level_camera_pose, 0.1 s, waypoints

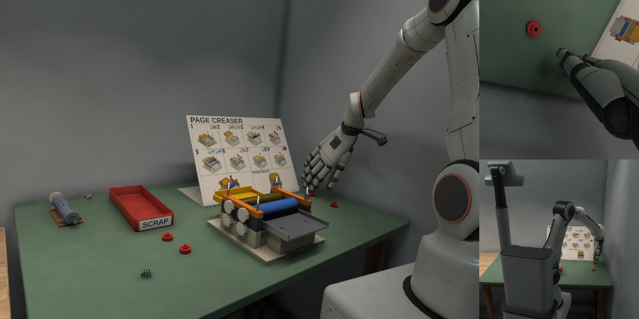R 413 234 1085, 52 58 63, -78 62 7, 42, tips 79 148 105, 38 203 138, 6 218 145, -25 206 138, -57 174 121. Base. Camera 335, 2 20 98, 100 -8 0
R603559521552558563422562507042t500500500i500500500m500500500r500500500l500500500 B500500500

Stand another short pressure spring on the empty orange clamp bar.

R601559517552558563422562507042t500501500i504500499
